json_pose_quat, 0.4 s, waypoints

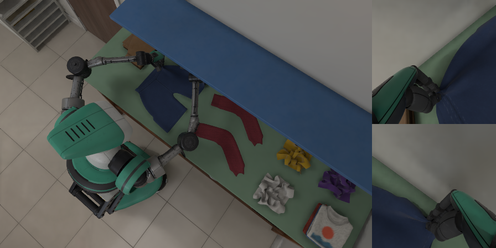R 793 -130 34, 2 -1 -100, 100 0 2, 0, tips 16 31 124, 21 46 124, 4 44 124, -12 47 122, -28 49 110. L 708 141 26, 1 0 -100, -100 1 -1, 0, tips 19 -41 123, 22 -54 127, 5 -49 126, -12 -47 122, -27 -49 109. Base. Camera 237 -425 1219, 21 17 -96, 61 -79 0
{"right": {"position": [0.793, -0.130, 0.034], "rotation": [0.008, 0.707, 0.708, 0.003], "gripper": 0.000, "thumb": [0.016, 0.031, 0.124], "index": [0.021, 0.046, 0.124], "middle": [0.004, 0.044, 0.124], "ring": [-0.012, 0.047, 0.122], "little": [-0.028, 0.049, 0.110]}, "left": {"position": [0.708, 0.141, 0.026], "rotation": [0.005, -0.705, 0.710, -0.005], "gripper": 0.000, "thumb": [0.019, -0.041, 0.123], "index": [0.022, -0.054, 0.127], "middle": [0.005, -0.049, 0.126], "ring": [-0.012, -0.047, 0.122], "little": [-0.027, -0.049, 0.109]}, "base": [0.000, 0.000, 0.000]}

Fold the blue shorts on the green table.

{"right": {"position": [0.770, -0.131, 0.082], "rotation": [0.025, 0.706, 0.707, 0.022], "thumb": [0.020, 0.072, 0.103], "index": [0.018, 0.025, 0.113], "middle": [0.005, 0.035, 0.119]}, "left": {"position": [0.692, 0.141, 0.050], "rotation": [0.020, -0.703, 0.710, -0.024], "thumb": [0.021, -0.076, 0.102], "index": [0.018, -0.026, 0.113], "middle": [0.005, -0.036, 0.118], "ring": [-0.012, -0.048, 0.122], "little": [-0.028, -0.049, 0.109]}}
